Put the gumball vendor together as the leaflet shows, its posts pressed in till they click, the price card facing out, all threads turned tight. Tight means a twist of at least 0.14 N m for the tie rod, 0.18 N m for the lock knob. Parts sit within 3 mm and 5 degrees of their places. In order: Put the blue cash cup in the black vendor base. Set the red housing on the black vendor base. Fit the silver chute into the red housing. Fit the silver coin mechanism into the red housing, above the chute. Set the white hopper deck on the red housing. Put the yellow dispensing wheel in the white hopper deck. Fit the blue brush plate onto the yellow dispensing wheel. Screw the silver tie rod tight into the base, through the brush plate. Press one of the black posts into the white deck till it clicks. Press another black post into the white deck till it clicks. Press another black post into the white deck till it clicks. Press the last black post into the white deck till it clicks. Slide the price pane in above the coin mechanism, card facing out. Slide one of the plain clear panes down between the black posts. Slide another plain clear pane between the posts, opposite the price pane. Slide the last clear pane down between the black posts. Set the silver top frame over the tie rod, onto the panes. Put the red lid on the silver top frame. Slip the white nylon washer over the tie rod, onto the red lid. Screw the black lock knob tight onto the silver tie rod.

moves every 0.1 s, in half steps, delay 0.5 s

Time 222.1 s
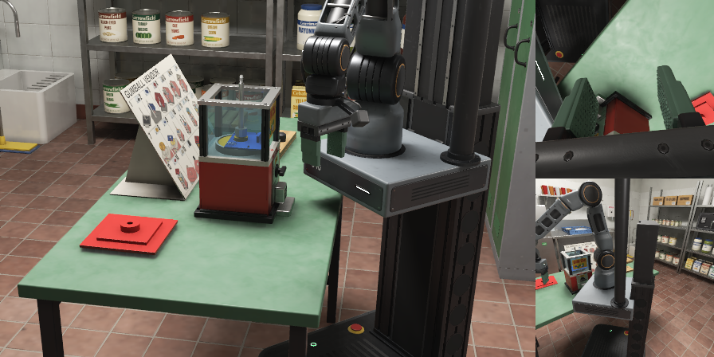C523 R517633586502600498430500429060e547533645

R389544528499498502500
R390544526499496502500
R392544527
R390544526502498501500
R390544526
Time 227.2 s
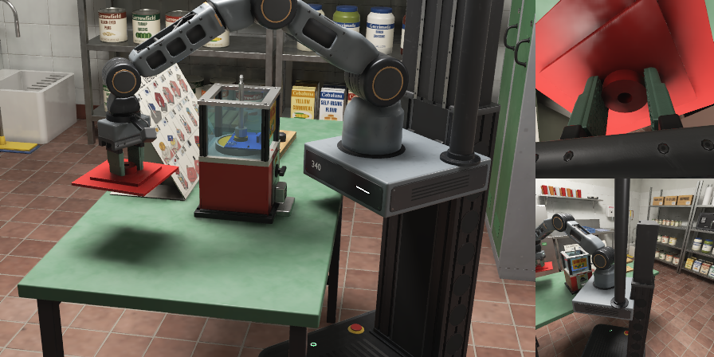C523 R423645613500600500435500424038e497564639

R567442581
R582460587501498498500
R592470582
R597474576
R601476574
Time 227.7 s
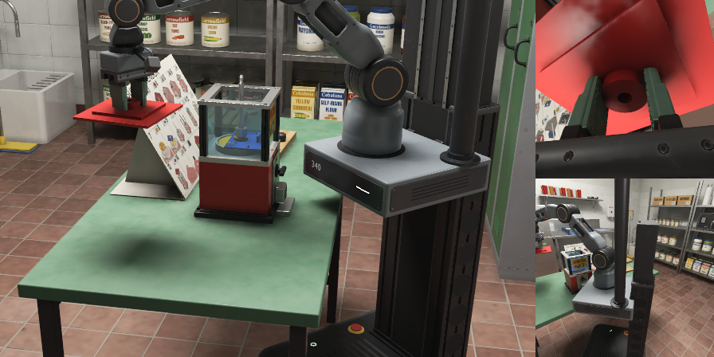C523 R428609619499600500435499424038e510548646

R605478571
R604480569
R599484566500498500500
R589492558
R557512538
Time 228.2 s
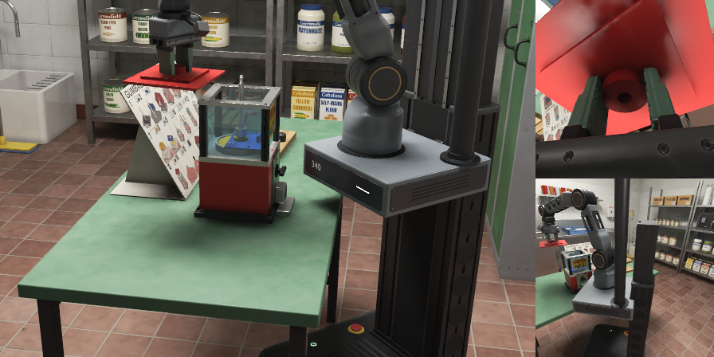C523 R453600641500600500436500423038e537533658

R522530514
R503524504
hold
hold
hold
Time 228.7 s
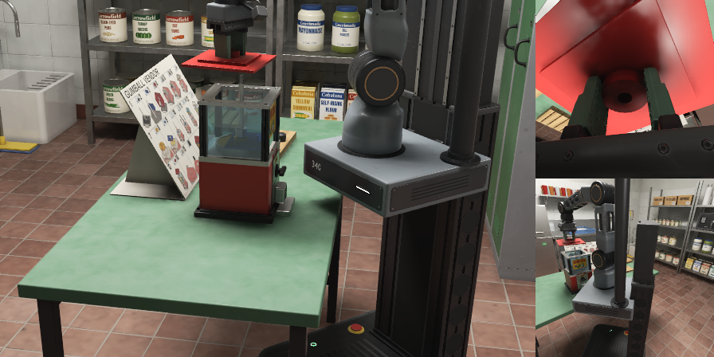C523 R479596657499600500437499423038e563530662

hold
hold
R503500499500494500500
R503500499500486500500
R503500499500484500500
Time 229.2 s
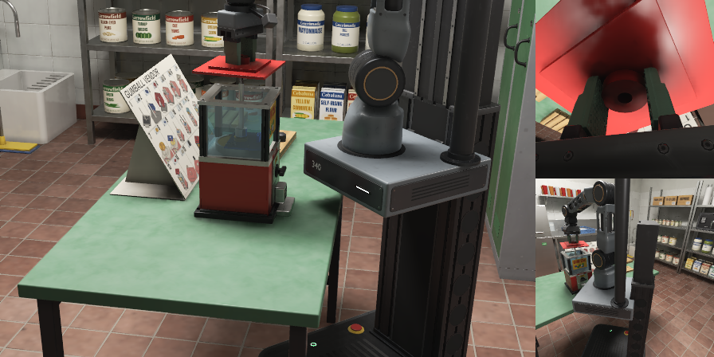C523 R480600658500600500437500423038e562530662

R503498499500486500500
R503498499500490500500
hold
hold
hold
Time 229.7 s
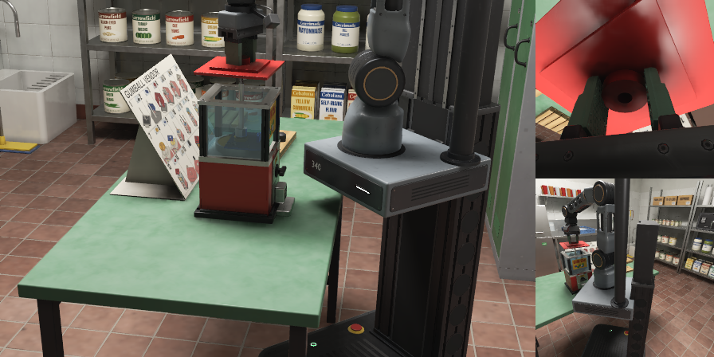C523 R481601658500600500442500418038e563530662

R501500498
R501506498
R500508500
R500508500
R500510500
R500510500
R500510500
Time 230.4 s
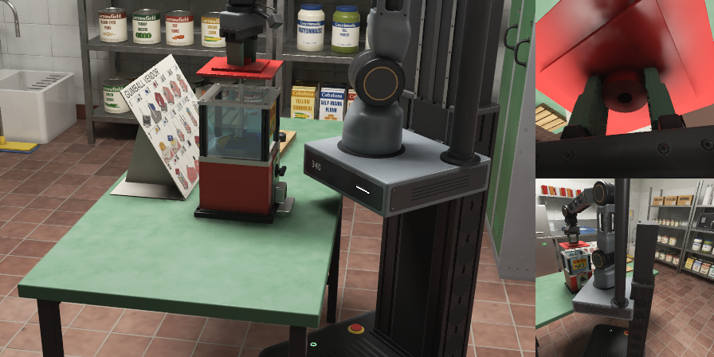C523 R481601658500600500447500415038e563530662

R502510501
R500510500
R500508500
R500508500
R500510500
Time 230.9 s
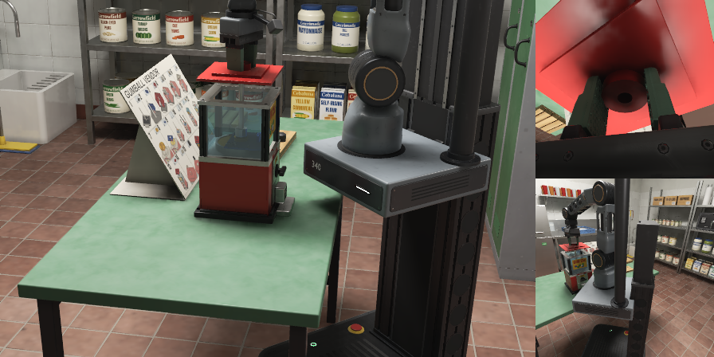C523 R481604658500600500447500415038e562530662

R500510500
R500508500
R500506500
hold
hold
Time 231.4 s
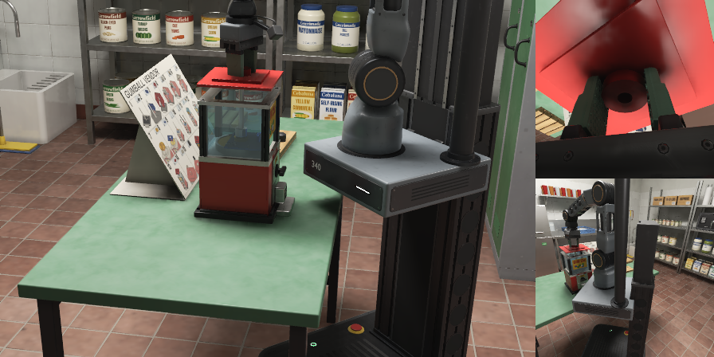C523 R481607658500600500447500415038e561530662

R500500500
R500510500
R500522500
R500524500
R500518500
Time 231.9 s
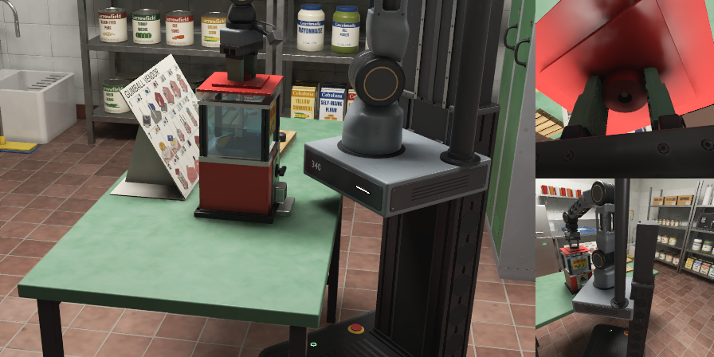C523 R481610658500600500447500415038e560530662

R502508501
hold
hold
hold
R500502500500500500513
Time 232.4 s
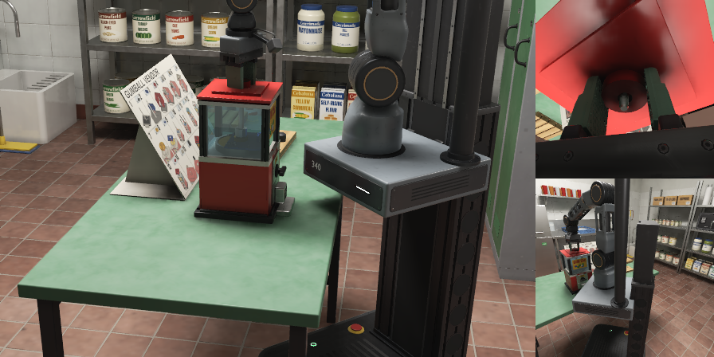C523 R481614658500600500447500415039e559530662

hold
hold
hold
hold
hold
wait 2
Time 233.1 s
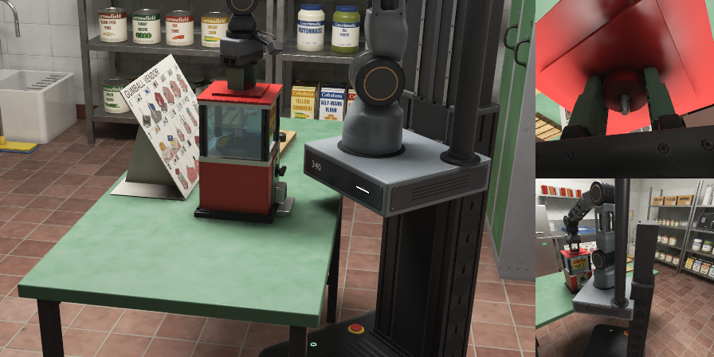C523 R481615658500600500447500415043e558530662

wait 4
R499482497
R501460503
R503436520
R509430542500500500496
R514464574
R518510599
R521542607501498498500
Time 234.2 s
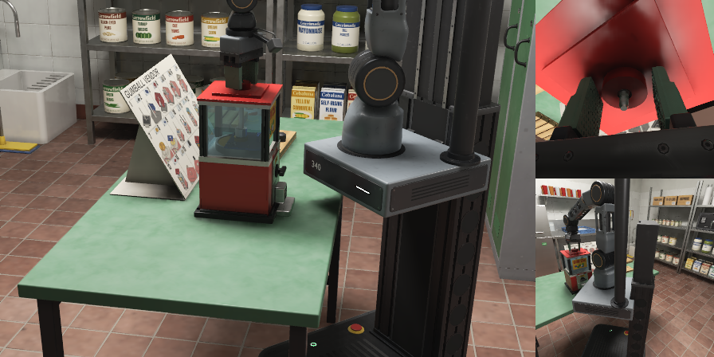C523 R481612658500600500447500415052e559530662

R523558604
R522564601
R520564600502498501500
R520566600
R522566601
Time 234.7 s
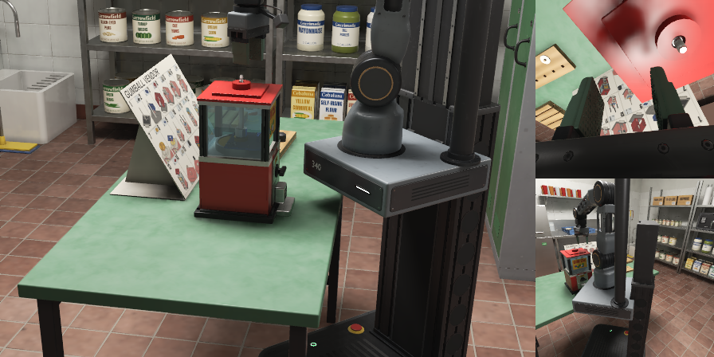C523 R485605676500600499447499415048e565531660

R521566603503498499500
R519564602
R520564600
R520566600500498500500
R520572596
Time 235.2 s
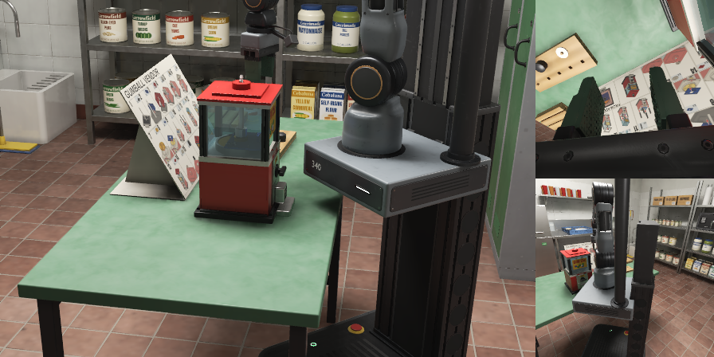C523 R492621703500600500448499414048e555530663

R519580590
R516594575503498499500
R512604557
R508606536
R506600522
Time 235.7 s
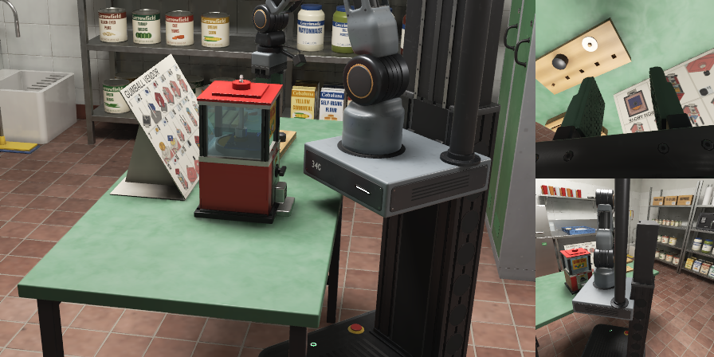C523 R498641733500600499450499414048e539536684

R503578511
R501552503502500501500
R500524500
R500508500
hold
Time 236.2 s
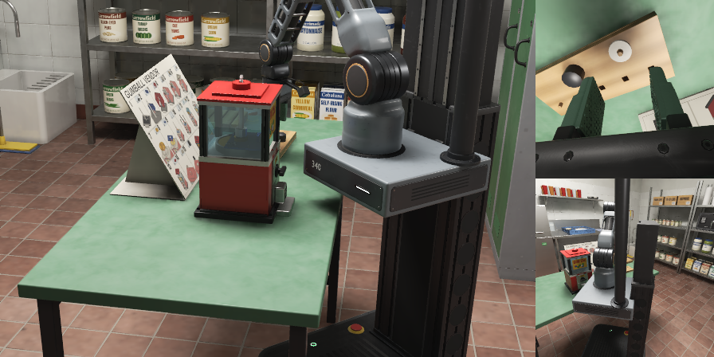C523 R502667747500600500451500413048e528549704

hold
R500514500
R500530500
R500536500
R500532500
